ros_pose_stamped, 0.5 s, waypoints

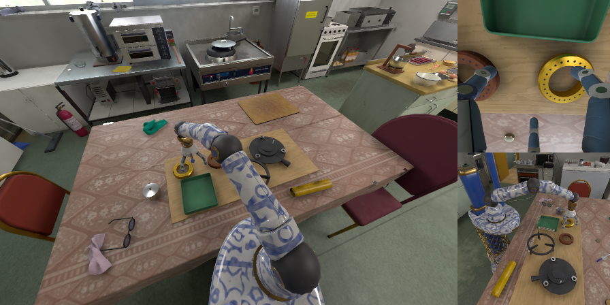R 534 406 76, 1 -1 -100, 7 100 -1, 132, tips 0 -74 146, 64 37 146, -64 37 146. Base. Camera 17 157 795, 64 5 -77, 8 -100 0
pose: {position: {x: 0.5339, y: 0.4058, z: 0.0760}, orientation: {x: 0.035, y: 0.999, z: -0.003, w: 0.004}}
gripper: {position: 0.1321}
thumb: {thumb_x: 0.0000, thumb_y: -0.0742, thumb_z: 0.1462}
index: {index_x: 0.0639, index_y: 0.0371, index_z: 0.1462}
middle: {middle_x: -0.0640, middle_y: 0.0374, middle_z: 0.1464}
base: {forward: 0.0000, left: 0.0000, turn_left: 0.000}

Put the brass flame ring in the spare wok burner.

pose: {position: {x: 0.5026, y: 0.4702, z: 0.0758}, orientation: {x: -0.017, y: 1.000, z: -0.001, w: 0.003}}
gripper: {position: 0.1323}
thumb: {thumb_x: 0.0000, thumb_y: -0.0740, thumb_z: 0.1461}
index: {index_x: 0.0640, index_y: 0.0373, index_z: 0.1461}
middle: {middle_x: -0.0641, middle_y: 0.0376, middle_z: 0.1463}
base: {forward: 0.0000, left: 0.0001, turn_left: 0.000}
